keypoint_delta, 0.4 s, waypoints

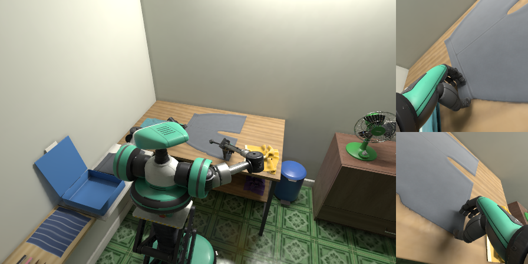R 177 1205 1265, 0 100 0, 42 0 91, 45, tips 15 17 124, 21 77 125, 4 77 125, -12 78 122, -28 80 109. L -173 1210 1523, 0 100 -1, -36 -1 -93, 45, tips 15 -17 124, 21 -77 125, 4 -77 126, -12 -77 122, -27 -79 109. Base. Camera 1238, -2 61 79, 100 3 0

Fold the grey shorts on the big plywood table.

R500516500498500496502500504t500500500i500500500m500500500r500499500l500500500 L500516499501500504497500496t500500500i500500500m500499500r500500500l500500500 B500500500
